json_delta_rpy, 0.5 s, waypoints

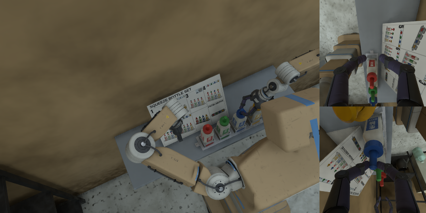R 322 -53 1006, 14 50 -85, -97 26 -1, 10, tips 0 -13 145, 0 14 146. L 332 304 1060, 0 0 -100, 100 0 0, 26, tips 0 22 146, 0 -21 146. Base. Camera -113 416 2286, 45 -7 -89, -40 -91 -13

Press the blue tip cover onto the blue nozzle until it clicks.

{"right": {"position": {"x": 0.1, "y": -1.1, "z": 3.8}, "rotation": {"roll": -0.2, "pitch": 0.1, "yaw": 0.0}, "grip": 0.00, "thumb": {"thumb_x": 0.0, "thumb_y": 19.5, "thumb_z": -10.1}, "index": {"index_x": 0.0, "index_y": -30.2, "index_z": -17.2}}, "left": {"position": {"x": 0.3, "y": -0.1, "z": -0.2}, "thumb": {"thumb_x": 0.0, "thumb_y": 0.1, "thumb_z": 0.0}, "index": {"index_x": 0.0, "index_y": -0.1, "index_z": -0.1}}}
